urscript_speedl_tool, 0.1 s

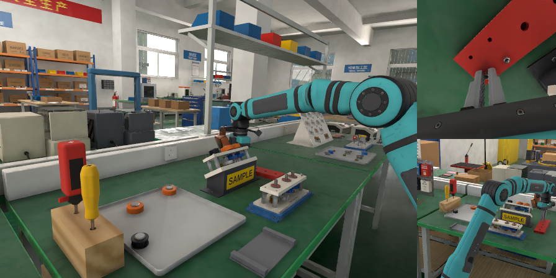R 146 306 1072, 0 100 0, 35 0 -94, 8. Camera 340, 1 19 98, 100 -4 0

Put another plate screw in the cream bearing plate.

speedl(in_tool([0.000, 0.004, -0.115, 0.00, 0.00, 0.00]), a=5)
rq_move(255)
